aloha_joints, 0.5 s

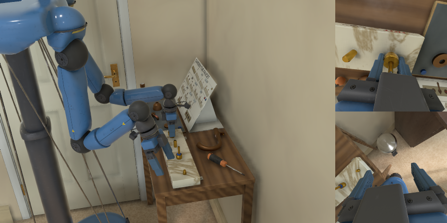R joints 40 -10 140 0 -108 0, 330 -426 219, 29 -24 -93, -64 -77 0, 94. L joints -25 17 82 0 -99 -166, 495 20 67, 0 0 -100, 20 98 0, 36. Torso joints 771. Base. Camera 52 -1477 1009, 24 85 -47, 95 -30 -6
[-0.439, 0.289, 1.438, 0.002, -1.724, -2.901, 0.38, 0.702, -0.168, 2.437, 0.005, -1.883, -0.005, 1.00, 0.771, 0.000, 0.000, 0.000]

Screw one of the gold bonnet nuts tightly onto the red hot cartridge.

[-0.439, 0.289, 1.440, 0.003, -1.726, -2.905, 0.54, 0.702, -0.169, 2.437, 0.005, -1.883, -0.006, 1.00, 0.771, 0.000, 0.000, 0.000]
